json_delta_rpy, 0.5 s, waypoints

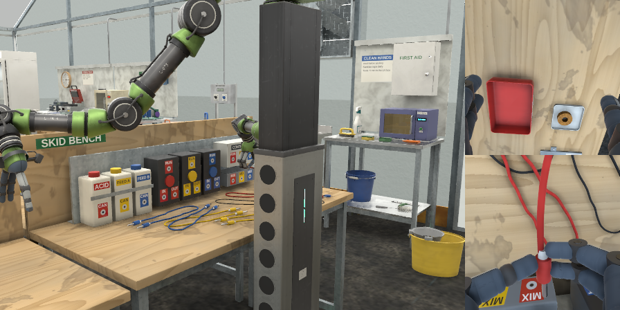R 432 -445 131, 0 8 -100, -3 100 8, 7, tips 0 -12 126, 12 11 130, -12 13 130. L 318 715 221, 0 0 -100, -100 0 0, 126, tips 0 75 145, 12 -74 147, -12 -74 147. Base. Camera -933 1217 546, 65 -74 -16, -75 -66 0

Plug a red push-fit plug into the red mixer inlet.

{"right": {"position": {"x": 34.0, "y": -21.2, "z": -85.4}, "rotation": {"roll": -4.2, "pitch": -5.9, "yaw": 1.3}, "grip": 0.00, "thumb": {"thumb_x": 0.0, "thumb_y": 13.1, "thumb_z": -7.8}, "index": {"index_x": 0.0, "index_y": -10.9, "index_z": -6.6}, "middle": {"middle_x": 0.0, "middle_y": -12.5, "middle_z": -6.7}}, "left": {"position": {"x": -0.6, "y": -0.1, "z": 0.3}}, "base": {"forward": 0.0, "left": 0.1, "turn_left": 0.0}}
